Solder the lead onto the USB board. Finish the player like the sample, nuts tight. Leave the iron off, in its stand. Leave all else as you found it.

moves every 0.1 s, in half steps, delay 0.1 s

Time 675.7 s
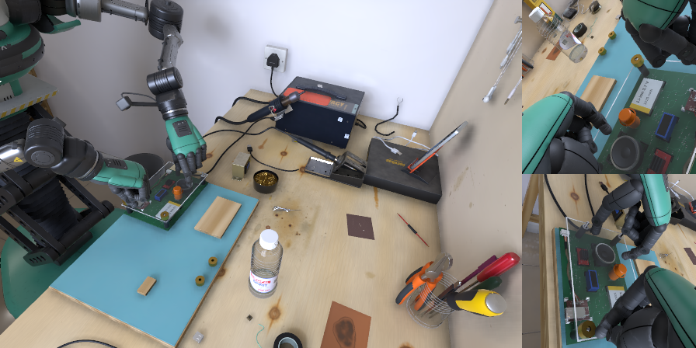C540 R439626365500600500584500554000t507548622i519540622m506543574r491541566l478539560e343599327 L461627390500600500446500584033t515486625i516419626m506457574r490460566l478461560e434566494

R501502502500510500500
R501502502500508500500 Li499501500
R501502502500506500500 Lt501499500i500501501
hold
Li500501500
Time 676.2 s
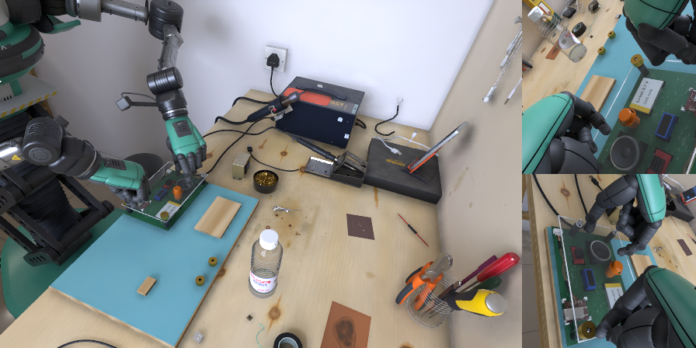C540 R439626365500600500588499548000t507548622i519540622m506543574r491541566l478539560e342600327 L461627390500600501446499584033t515486625i515420625m506457574r490460566l478461560e434566494

Li500501500
hold
Rt508493503i498512504 Lt501498499i500502500
Rt508485504i497520505
Rt507477503i496531505
Rt508475502i497529504 L499514504i501502500
R502500499i499519499
Ri499510498
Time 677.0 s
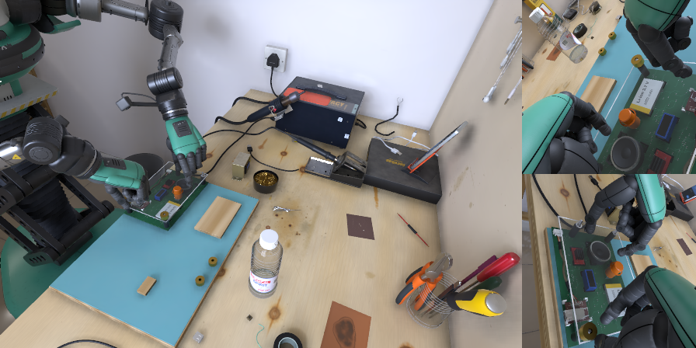C540 R439626366500600500588500548014t515526624i515567626m506543574r491541566l478539560e342600327 L461628390500600500446500584032t515485624i515420625m506457574r490460566l478461560e434566494

Ri499504499
Ri500501500 L499516502t500499501
Li500503500
Ri500499500
L499514502
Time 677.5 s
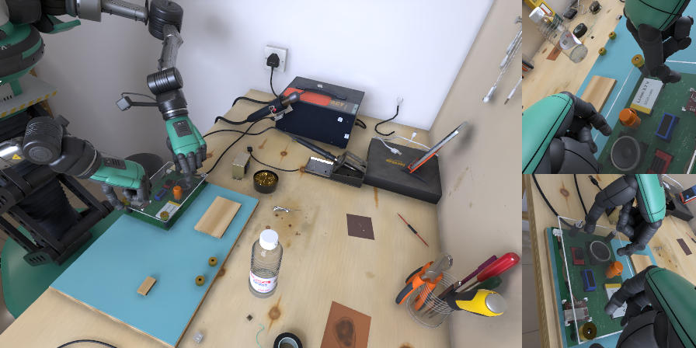C540 R439626366500600500588500548022t515521624i515573625m506543574r491541566l478539560e342600327 L461627390500600500446500584031t515485624i515421625m506457574r490460566l478461560e434566494

hold
hold
Li500501500
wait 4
Li500501500
Li500500501
Li500499500
Lt501500500i500499500
hold
hold
R502500499500486500500
R500500500500472500500 Lt500501500
R502500499500466500500
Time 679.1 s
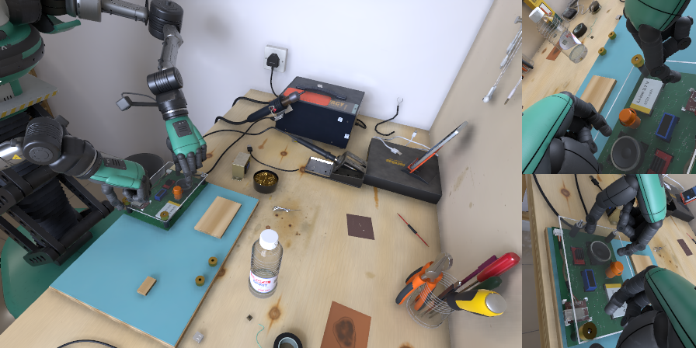C540 R439626366500600500586500551022t515521624i515572625m506543574r491541566l478539560e342600327 L461627390500600500446500584031t515485624i515421625m506457574r490460566l478461560e434566494

R502500499500466500500
R502500499501464502500
R500500500501464502500
R500500500500466500500
R500500500500466500500
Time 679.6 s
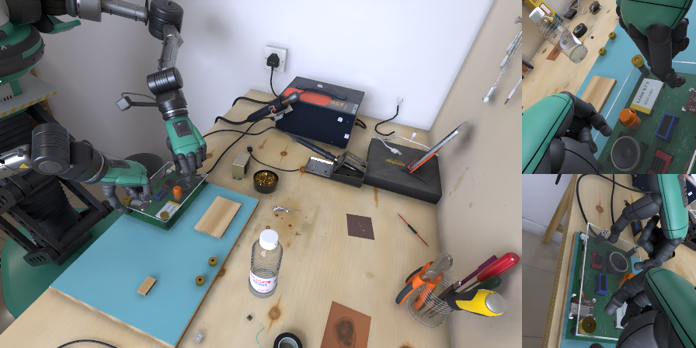C540 R439626366500600500567500575022t515521624i515572625m506543574r491541566l478539560e346597326 L461627390500600500446500584031t515486624i515421625m506457574r490460566l478461560e434566494

R502500499500464500500 Li500498500
R502500501500464500500
R502500499501466502500
R500500500501468502500
R500500500500480500500
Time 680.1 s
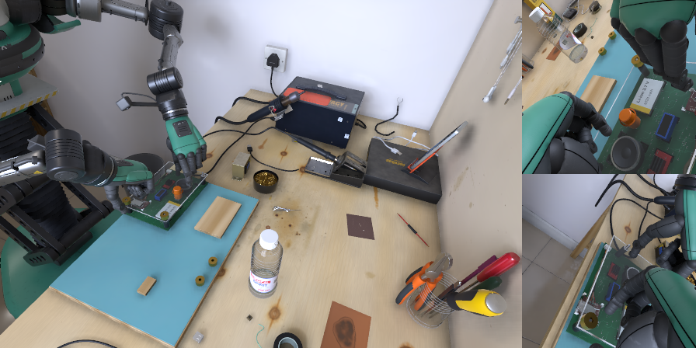C540 R439626366500600500538500592022t515521624i515572625m506543574r491541566l478539560e353594328 L461627390500600500446500584031t515485624i515421625m506457574r490460566l478461560e434566494

R500500500500492500500
hold
Lt500501501
R502498499t500499500i500501500
R500482500
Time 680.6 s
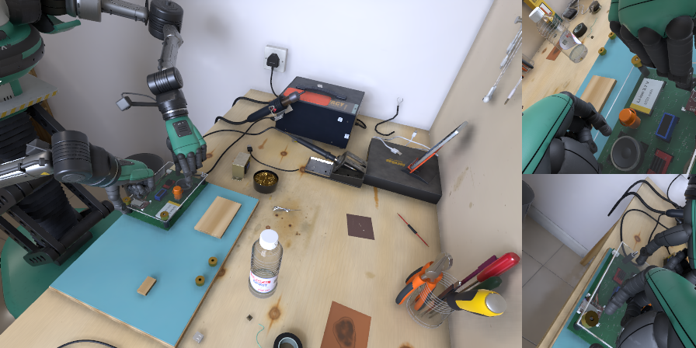C540 R439626366500600500532500595022t515521624i515573625m506543574r491541566l478539560e354594328 L461627390500600500446500584032t515485625i515420625m506457574r490460566l478461560e434566494

R497468503500502500500
R483470507500508500500
R474484511500514500500
R477496508501512502500
hold
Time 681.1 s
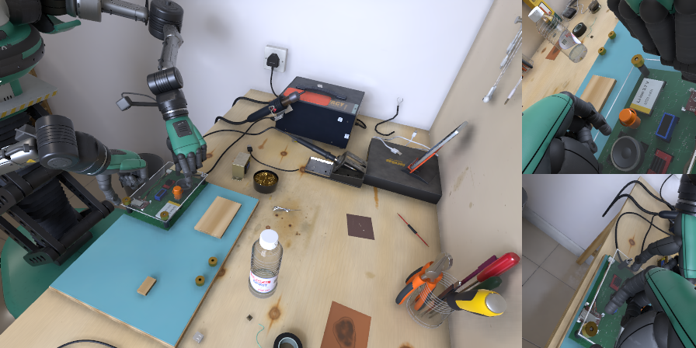C540 R435621367500600500538500593023t515520624i515573625m506543574r491541566l478539560e351594326 L461627390500600500446499584032t515485625i515420625m506457574r490460566l478461560e434566494

hold
R502502499500500500500 Lt500502500
hold
Rt500496501i500505501m500500504 Li499500500
Rt500487502i502515502m499505522
Rt500476500i505525500m499527543
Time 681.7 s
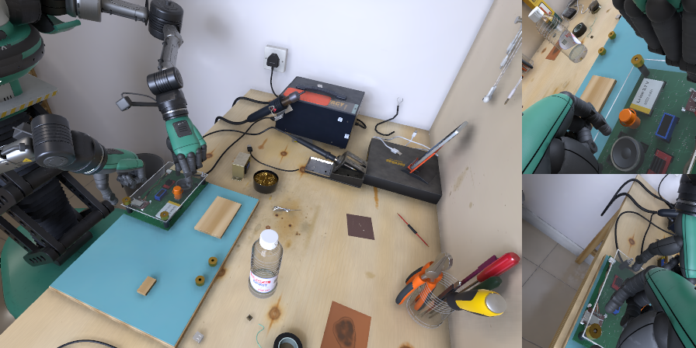C540 R434621367500600500539500592031t515515625i516580627m505543582r491541566l478539560e350594326 L461627390500600500446500584032t515486625i515420625m506457574r490460566l478461560e434566494

Rt500473498i505522499m499552544 Li500501500
Rt500480497i503516497m501552526 Lt500502500
Ri504508498m501537507
Rm501517500
hold
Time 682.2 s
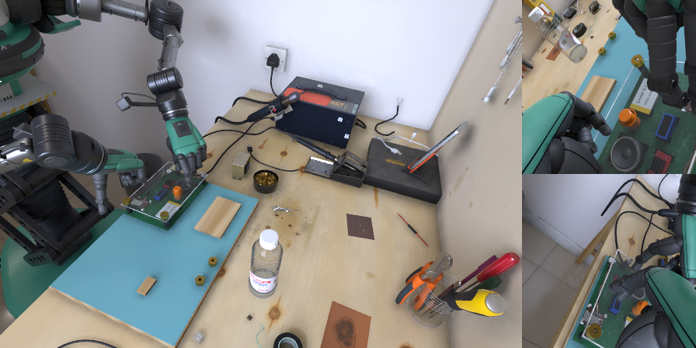C540 R434621367500600500539500592096t515488623i523603625m506604625r491541566l478539560e350594326 L461627390500600500446500584032t515486624i514420625m506457574r490460566l478461560e434566494

Lt500501500i501501500
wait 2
Rt500509501i500496500m500496500
Rt500515501i500491500m500490500
Rt500516501i500490500m500488500
Rt500514500i500493499m500488500
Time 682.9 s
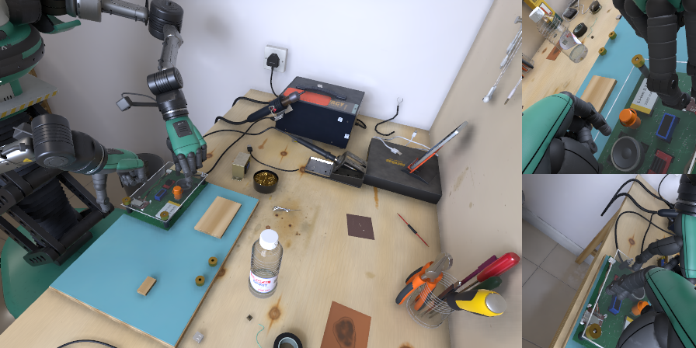C540 R435621367500600500539500592079t515501624i523594626m506597625r491541566l478539560e350594326 L461627390500600500446500584032t515486624i515420625m506457574r490460566l478461560e434566494

Rt500514500i501492499m500488500
Rt500514500i501489500m500488500
Rt500513500i500488500m500488500
Rt500510500i500488500m501488500 Li500502501
Rt500508500i500488500m501488500
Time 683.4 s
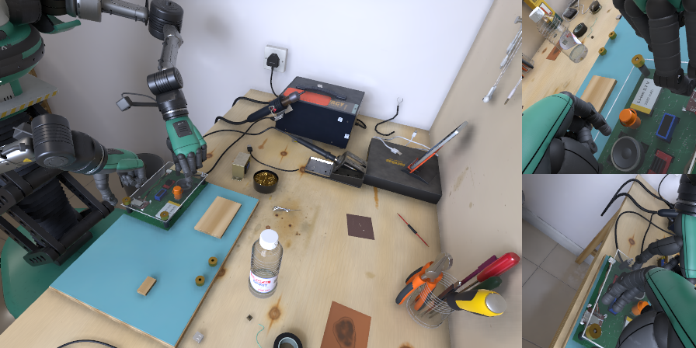C540 R434621367500600500539500592042t515521624i524579625m506578625r491541566l478539560e350594326 L461627390500600500446500584032t515486624i515420625m506457574r490460566l478461560e434566494

Rt500501500i500489500m500490500 Lt499500500
Rt500502500i500495500m500495500
Rt500499500i500499500m500499500
Rt500505499i500498499m500498499r500500499l501500499 Li501501500
Rt500502500i500498500m500499500r499500500l501500500 Li501501499
Rt500502500m500499500
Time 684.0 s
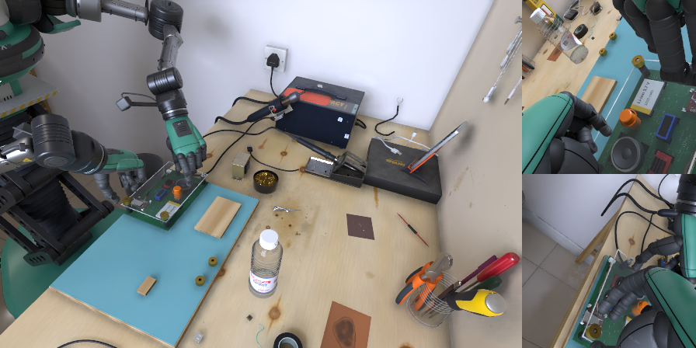C540 R434621367500600500539500592027t515526624i524568625m506568625r490541565l479539559e350594326 L461627390500600499446501584032t515486624i515421626m506457574r490460566l478461560e434566494

Rt500498501i500501501 Lt499499501
Rt500499500i499500500
Rt500500501i500499500
Rt500501500
Li500499500
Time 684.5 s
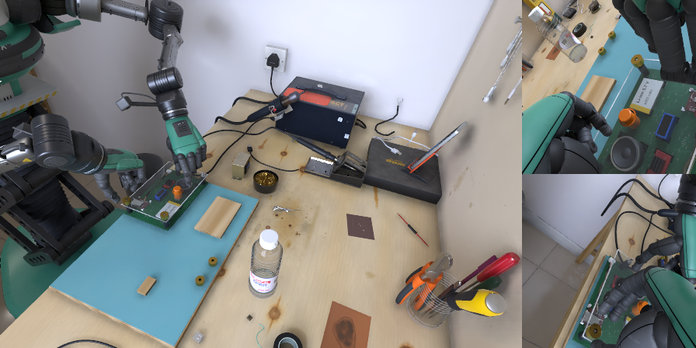C540 R434621367500600500539500592026t515526625i524567626m506568625r490541566l479539559e350594326 L461627390499600500446499584031t515485625i516421625m506457574r490460566l478461560e434566494

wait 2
R502510499 L499510502502500501500t500501500i499500500
R502522499 L499506502505500503500
R502528499 L500502500505500505500
R501526498 L500498500507500504500
R500516500 Li500500501
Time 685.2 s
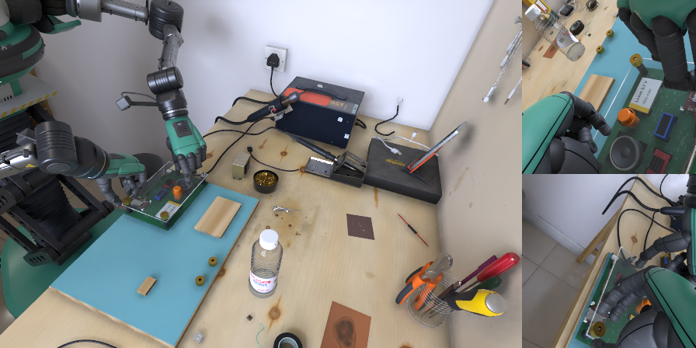C540 R435625367500600500539500592026t515526624i524567626m506568625r490541566l479539559e349595326 L461627390497600503446496584032t515486625i515421625m506457574r490460566l478461560e435565492

hold
hold
R500500500t500503500i500496500m500498500
Rt500505500i500494500m500495500
Rt500505500i500494500
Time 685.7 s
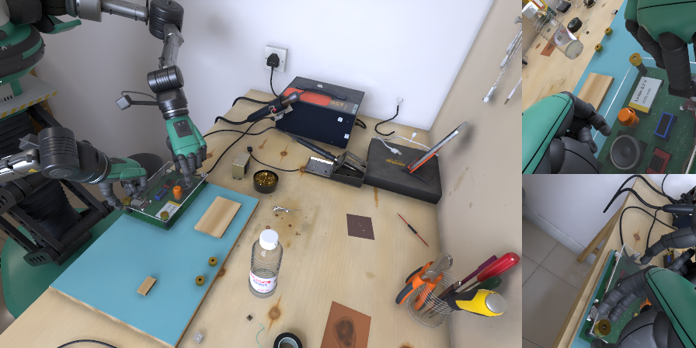C540 R435627367500600500539500592023t515528624i524565626m506566625r490541566l479539559e349596326 L461627390497600505446494584032t515486625i515420626m506457574r490460566l478461560e435565492

Rt500505500i500494500m500495500 Li501500500
Rt500505500i500494500m500495500
Rt500505500i500499499m500495500
Rt500500499m500495500
Rt500502499i499498499m499500500 Li500501499
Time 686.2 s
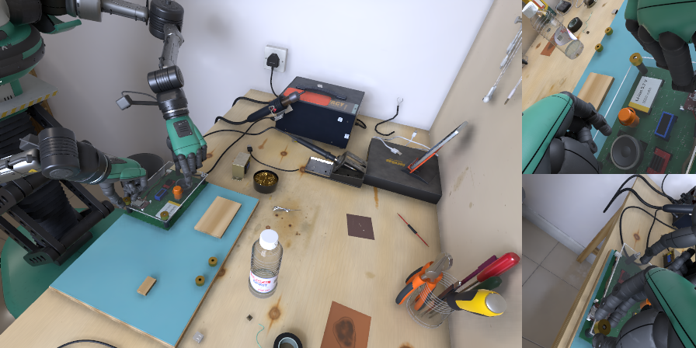C540 R435627367500600500539500592012t515533625i524560626m506559625r490541566l479539559e349596326 L461627390497600505446494584032t515486625i515420626m506457574r490460566l478461560e435565492

Rt501509498i499493499m500498499l500500499
Rt501514496i498491498m500495497r500500497l500500497
Rt501514496
Ri498492497r500500497
Rr500500497l501501498
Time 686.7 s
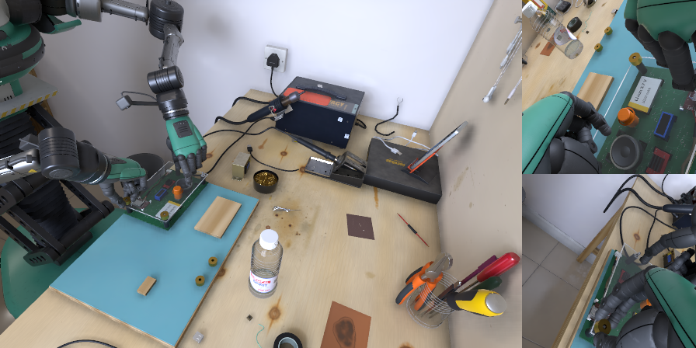C540 R435627367500600500539500592009t515534624i524559626m507558625r490540562l479539557e349596326 L461627390497600505446494584032t515486625i515421625m506457574r490460566l478461560e435565492

Ri499491497m499495498l501501498
Rt502514496r500500497l501501498 Li500501501
Rr500501497l500500498
Rt502514495m500494497l500500498
R500498500t502514495r500501497l500500498
Rt502515495l500501498
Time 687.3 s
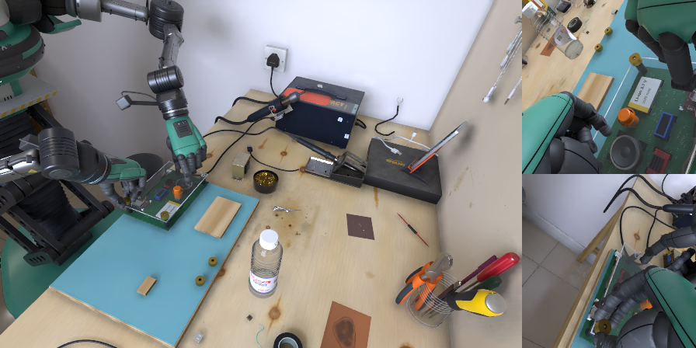C540 R435627367500600500539500592008t515535624i525558626m506558625r490541558l478540553e349596326 L461627390497600505446494584032t515486625i515421626m506457574r490460566l478461560e435565492

Rr500501498
Ri497491497r500501499l500501499
Rm500493497r500502499 Li500499500
Rt503516495
R502498499
R506498498i498490497
R512498497t503517494 Li501499500
R513498496t503518494
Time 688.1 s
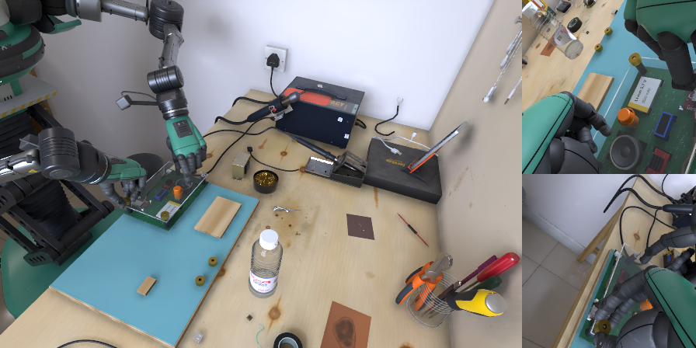C540 R435627367500600500539500592009t515534625i525558626m507558625r490543556l478542551e350595327 L461627390497600505446494584032t515486625i515421626m506457574r490460566l478461560e435565492

R513498496
R513498496
R514498498 Li500501500
hold
hold
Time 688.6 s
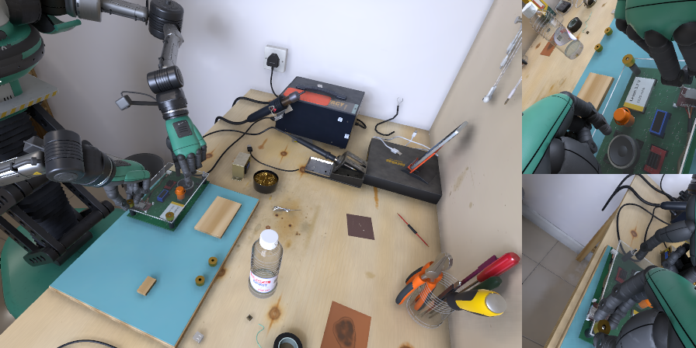C540 R438627366499600500539500592009t515534625i525557626m507557625r490543556l478542551e352595327 L461627390497600505446494584032t515486625i515420625m506457574r490460566l478461560e435565492

hold
L500504500
L500508500i500502500
L499512502
L499514502
Li501501500
R502498501
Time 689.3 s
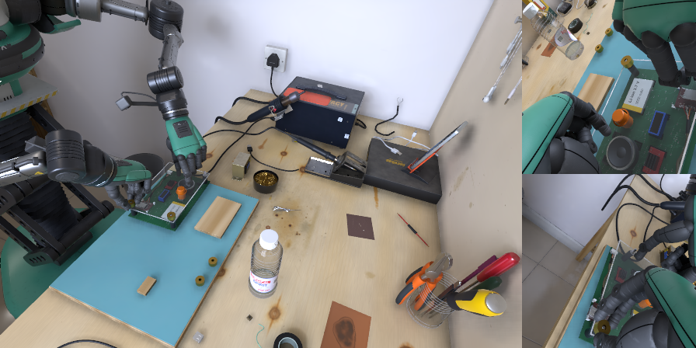C540 R438627366500600500539500592009t514534625i525557626m507558625r490543556l478542551e352595327 L461627390498600504446496584032t515486625i515421625m506457574r490460566l478461560e435565492

hold
hold
R502498501500532500500 L499514502i501500500
R502498501500562500500 L499516502
R502498501499578498500t505519493 Li501500501
R502500501499578498500
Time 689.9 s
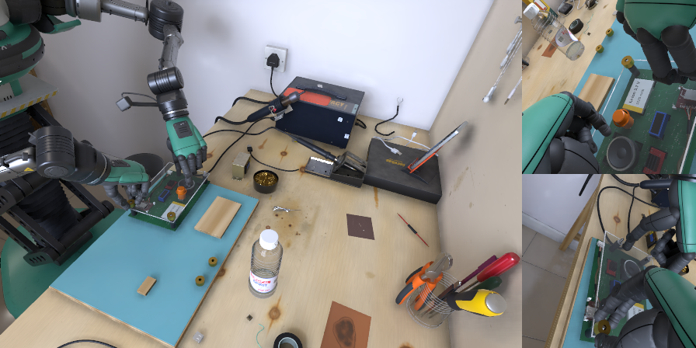C540 R438627366500600500567501574009t512534624i525557626m507558625r490543556l478542551e346597326 L461627390498600503446496584032t515486625i515421625m506457574r490460566l478461560e435565492

R502500501499578498500
R503500503500580500500t509519494i497491496 Li501499501
R502500501500580500500 L497518503
R504500501499574498500
R504498501499550498500 Li501499501
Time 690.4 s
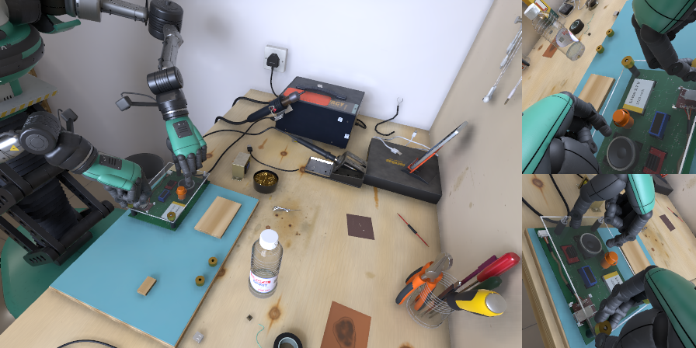C540 R438627366500600500598500522008t512534624i524555625m507558625r490543556l478542551e340601328 L461627390498600503446496584032t515486625i515421625m506457574r490460566l478461560e435566492

L499518502
Rt510519493i498494498m499492496 Li501498501
hold
Rt508515495i499495498m499494497 Li501498500
Rt502505499i500498499m500498499 Li501497500
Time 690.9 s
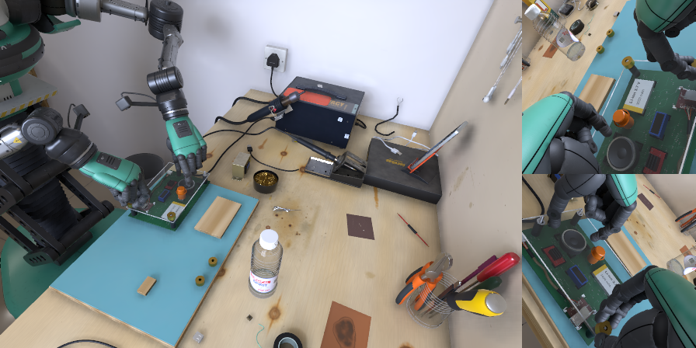C540 R438626366500600500600500507008t514534624i524556625m506558625r490543556l478542551e340604330 L461627390498600503446497584032t515486625i515422625m506457574r490460566l478461560e435566492

Rt499499500i500500499m501501500
Rt499499500i500501500m501501500
R502500499t500499500i500502500m500502500
Rt500499500i500503500m500503500
Rt501496499i500506500m500505500r500499501l500499501
Rt502497499i500506500m500503500r500499502
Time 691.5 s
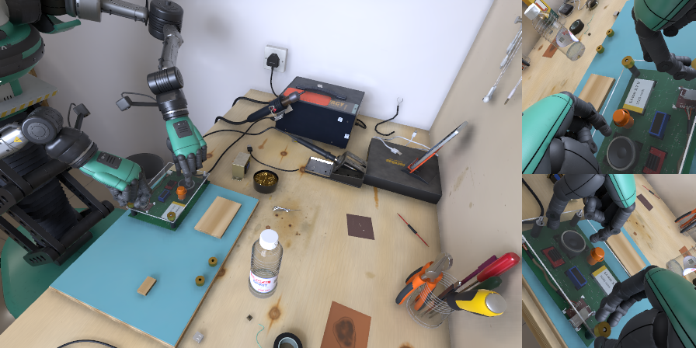C540 R438626366500600500600500507016t512530625i524560625m507563625r490543556l478541551e340604330 L461627390498600503446496584032t515486625i515421625m506457574r490460566l478461560e435566492

Rt502499499r500498506l501498505 Li500497501
Rt502501500r500499504l501499504
R501502498500494500500r500499506l501498504
R501502498501460502500r500499505l501499503 Li501496501
R501502498501422502500r500498503
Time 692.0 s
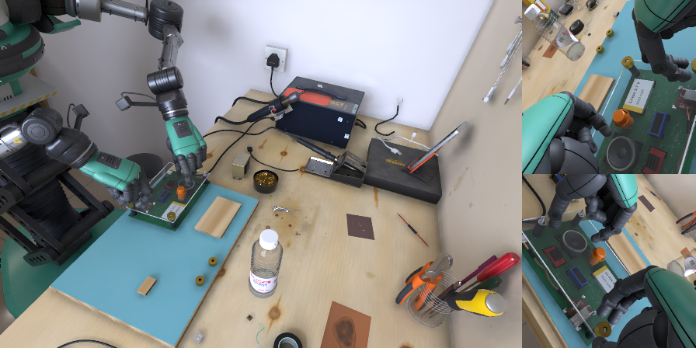C540 R438626366500600500599500511020t515529624i524564625m507564625r490541563l479539556e340603330 L461627390498600503446497584032t515486625i515421625m506457574r490460566l478461560e435566492

R503500497501400502500r500500502l500500502 L499518502
R503500497502394499500 Li501496500
R503498497502394499500
R502498499502402499500l500501501
R502498501502436499500
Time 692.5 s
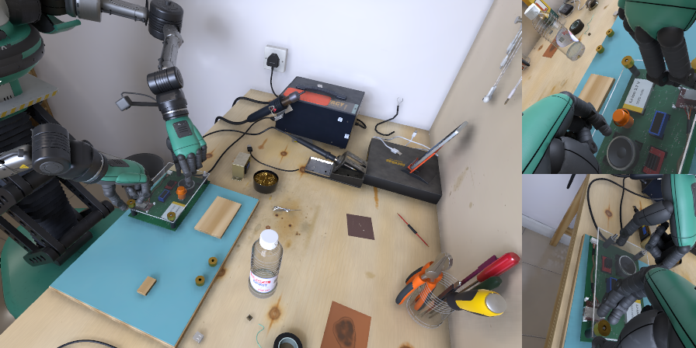C540 R438626366500600499550500587020t515529624i524564625m507564625r490541566l479539559e349594325 L461627390498600503446496584032t515486625i515421625m506457574r490460566l478461560e435566492

R502500499502472501500
hold
R501500498500500500500t500502500i500499500m500498500
Rt500504500i500497500m500496500
Rt500504500m500496500 Li500496501
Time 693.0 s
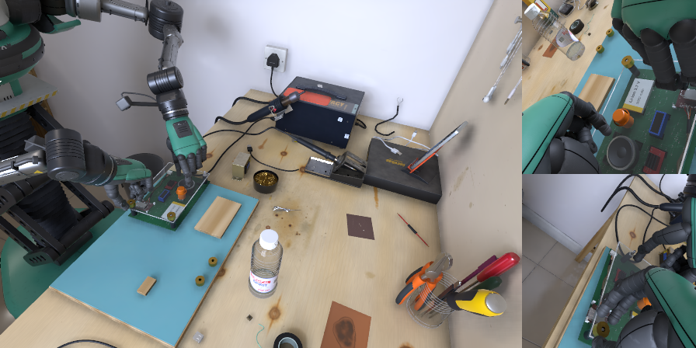C540 R438626366500600500539500592018t515530624i524563625m507563625r490541566l479539560e352593326 L461627390498600503446496584032t515486625i515421625m506457574r490460566l478461560e435566492

Rt500499500i500497500m500495500
Rt500499500i500497500m500495500
Ri500497501m500495500
Ri500497501m500501500
Ri500495500
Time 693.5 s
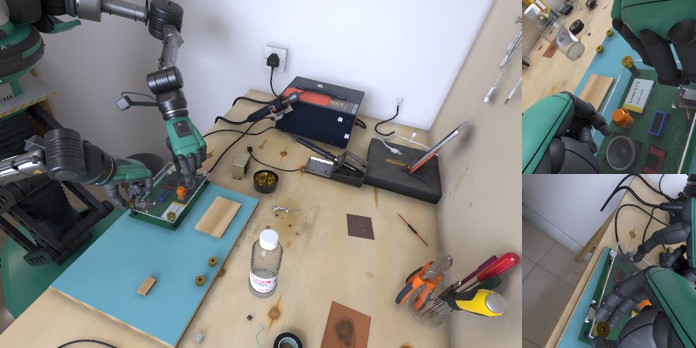C540 R438626366500600500539500592013t515530625i524558626m507558626r490541566l479539560e352593326 L461627390498600503446496584032t515486625i515421625m506457574r490460566l478461560e435566492

Ri500494500
Rt500502500i499496500m500499500
Rt501507499i499497499m499496499l500500499
Rt501509497i498496497m499495498r500500497l501500497
R503502497500506500500
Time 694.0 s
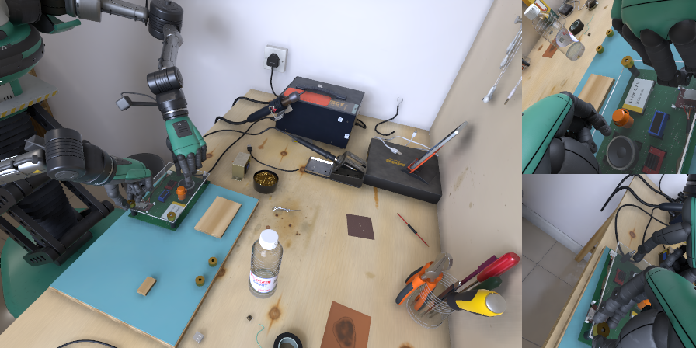C540 R438626366500600500539500592010t515532624i524556626m506558625r490541565l479539558e352593326 L461627390498600503446496584032t515486625i515421625m506457574r490460566l478461560e435566492

R504502499500530500500t501509497i499494497r500500497l501500497
R502502499500558500500t501510498i499493498m500496499r500500497l500500498
R502502499500574500500t501511498m500496499l500500498
R502500499500578500500t502511497m500496498r500500497l500501498e459522501
R502502499500580500500l501501498
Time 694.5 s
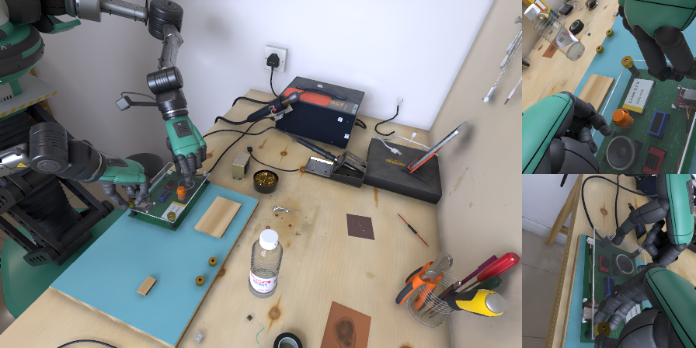C540 R438626366500600500576500564008t512533624i524554625m506558625r491540560l479540555e343597325 L461627390498600503446496584032t515486625i515421626m506457574r490460566l478461560e435566492

R504502499500580500500t506511497m500494497r500500497l500501498
R504502499500578500500 Li501496500
R504502499500574500500t509512497m500492496r499501498l500501498
R503502497500550500500t510514496i498495498m499490496
Rt506510497i499498499m499491496l500501499
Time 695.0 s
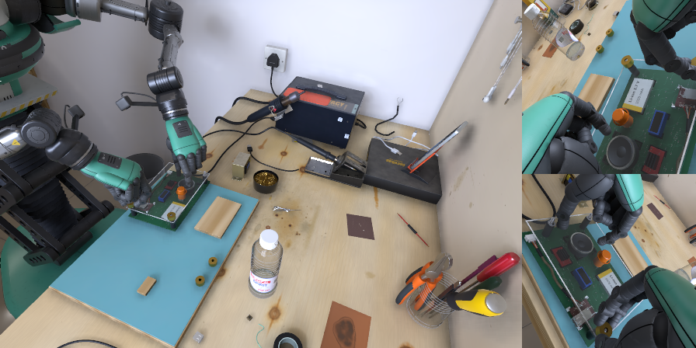C540 R438626366500600501600500508008t513533624i524553625m507559626r490541557l479541552e340602329 L461627390498600503446496584032t515486625i515420625m506457574r490460566l478461560e435566492

Rt506511497r500501499 Li501497501
Rt505513496i498496498m500491496
Rt504511497i499496499m500493497
Rt501504499i500499499m500498499
Rt500499500i501500500m500501500r500499501
Rt500499500i500501500m500501500
Rt500498500i500502500m500502500
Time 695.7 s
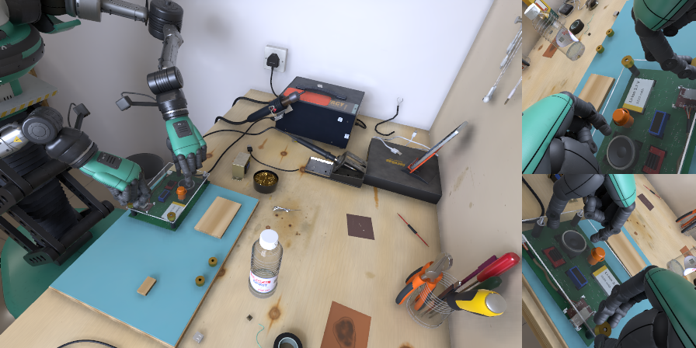C540 R438626366500600500600500507011t513532624i525554625m507560625r490541557l478542551e340602329 L461627390498600503446496584032t515486625i515420625m506457574r490460566l478461560e435566492

Rt501498500i500503500m499502500 Li500497501
Rt501496500i500504500m499504500
Rt500497500m500503500
Rt501500500i499505500r500500502l500499501
Ri499505500r500500504l501498505
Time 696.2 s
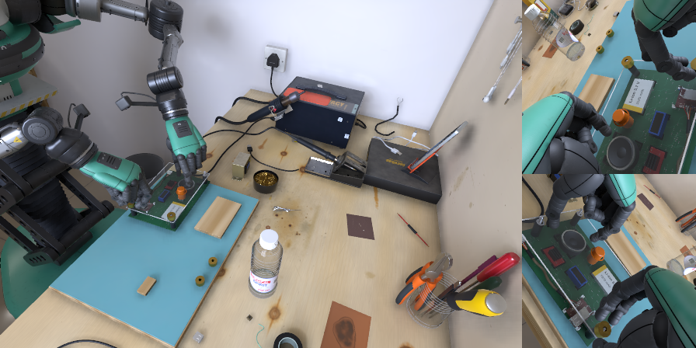C540 R438626366500600500600500507019t514528624i524560625m506564625r490541558l478542552e340602329 L461627390498600503446497584032t515486625i515421626m506457574r490460566l478461560e435565492

R502502499500494500500r500499503l500499504
R502502499500460500500r500501504l500499502
R501502498500422500500i500501500r500500504l500500502
R501500498500400500500 Li501497500
R501500498502396501500l500500503
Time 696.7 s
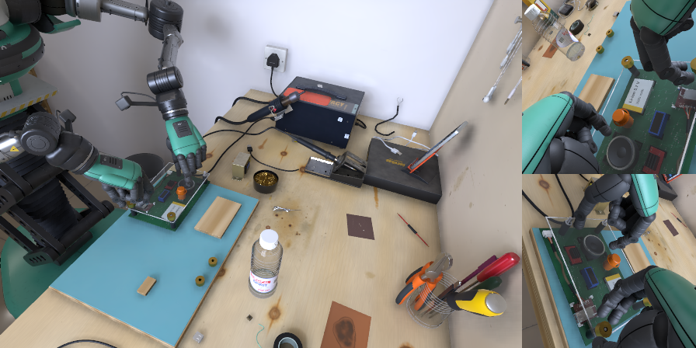C540 R438627366500600499591500541020t514529624i524564625m506564625r490541564l478540556e340600326 L461627390498600503446497584032t515486625i515421626m506457574r490460566l478461560e435565492

R504498499502394501500r500500502
R504498499502400499500
R504498499502434499500
R502502499l501499501
hold
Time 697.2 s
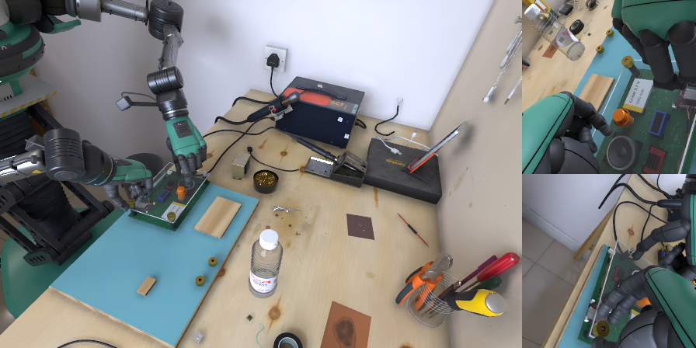C540 R438626366500600500539500592020t514529624i524564625m506564625r490541566l478540559e352592325 L461627390498600503446497584032t515486625i515421625m506457574r490460566l478461560e435565492

hold
R501502498t501504500i500496500m500495500
hold
Rt500504500i500496500m500494499
Rt500498500i500496500m500494500
Rt500498500i500496500m500495500
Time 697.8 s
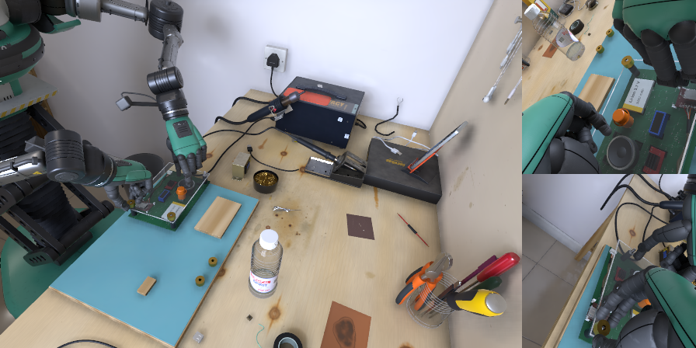C540 R438627366500600500539500592013t515531624i524560625m506559625r490541566l479539560e352592325 L461627390498600503446496584032t515486625i515421625m506457574r490460566l478461560e435565492

Ri500495500m500501500
Rt500505499i499499499m500497498
Rt501513497i499496498m500494497r500500498l500500498
Rt501515496i498495498m499492497r500500497
Ri499494498l501500497
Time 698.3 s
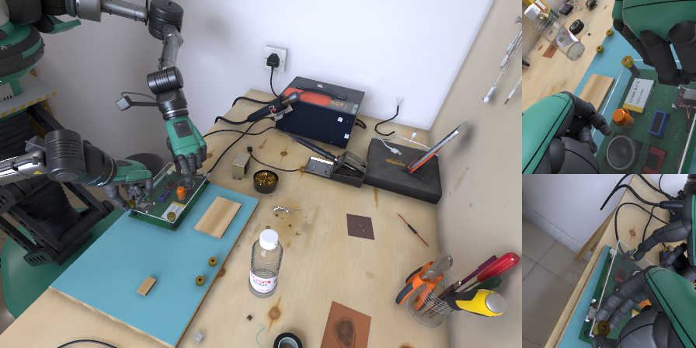C540 R438627366500600500540500592010t515532624i524558625m506557625r490541564l479539558e352592325 L461627390498600503446496584032t515486625i515421625m506457574r490460566l478461560e435566492

R502500499500516500500i499493497r500500497
R502500499500544500500r500500497l501501497
R502502499500568500500i499493498
R502502499500578500500r500500497l500500498e454522498
R502500499500578500500t503513496i498495498l500500498 Li500497501
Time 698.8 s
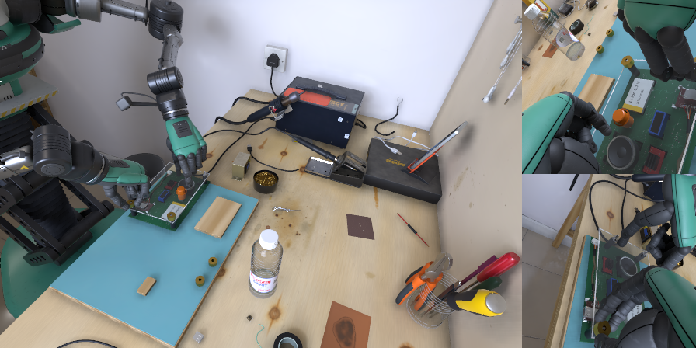C540 R438627366500600500572500569008t512533624i524556625m505556625r490540560l479540554e344595324 L461627390498600503446496584032t515486625i515420625m506457574r490460566l478461560e435565492

R502502499500578500500t505512496r500500497l500500498
R501502498499578498500t507513496i498495498m500491496l500501498
R502502499500580500500t509515495i498493497m500490495r499501498
R501500502500562500500t509516495i498491497l500501499
R501500502500534500500t510517495i498490496l500501499
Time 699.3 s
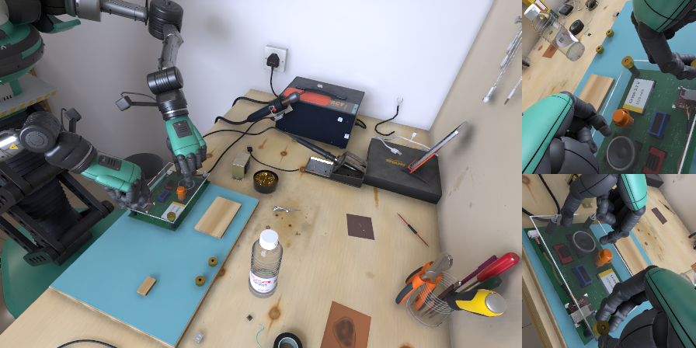C540 R438627365500600500599500511006t509535623i524557625m506554625r490541557l479541552e340601328 L461627390498600503446496584032t515486625i515421626m506457574r490460566l478461560e435565492

Rt512517495r500501499
Rt513516495i498490496m500492496 Li500496500
hold
Rt507508498i498495498m500496498
Rt499500500i499500500m499500500 Li501496500
Rt500499500i500501500m499501500
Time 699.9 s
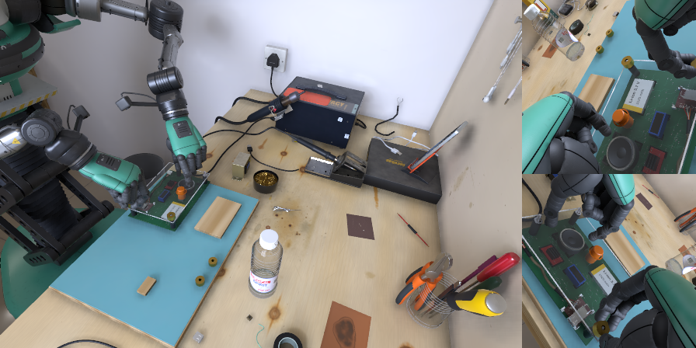C540 R438627366501600500600499507007t507535623i524557625m506556625r490542556l478541551e340601328 L461627390498600503446496584032t515486625i515421625m506457574r490460566l478461560e434565492

Rt501498500i500502500m500501500
Rt502498500i500502500m500502500
Rt502498500i500503500m500502500
Rt501496500i500504500m500504499 Li500497501
Ri500503500
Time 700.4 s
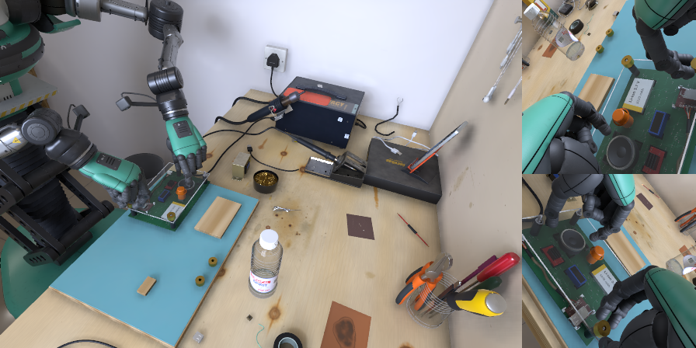C540 R438626366500600500600500507014t508531623i524561625m506559625r490542556l478541551e340601328 L461627390498600503446496584032t515486625i515420625m506457574r490460566l478461560e434565492

Rt500499500i500501500r500499501l500500501
Rt503500501i500501500m500503501r500499502
R502502499500484500500t505500501m500503501r500499506l500498505
R502502499501454502500t505500501r500500505l500499504
R503502497501430502500i500501500r500500503l501498504
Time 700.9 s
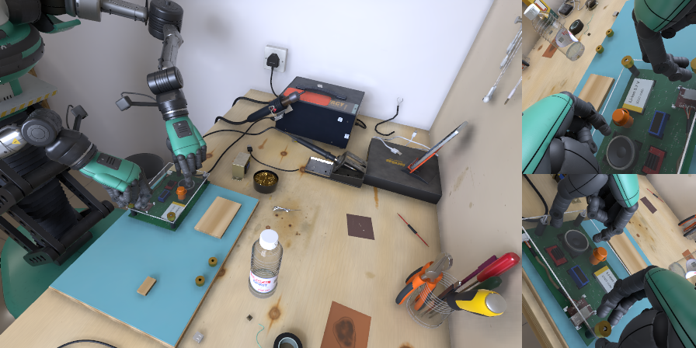C540 R438627366500600500598500520019t513529624i524563625m506564625r490541561l478540555e340600327 L461627390498600503446496584032t515486625i515420625m506457574r490460566l478461560e434565492

R503500497500422500500t502500500r500500502l501499503 Li501497501
R502500499502420499500r500500502l501499503
R502500499502420499500t501500500r500500502 Li501497501
R501500498502436499500r500500502
R501500498502466499500r500500502l500500501
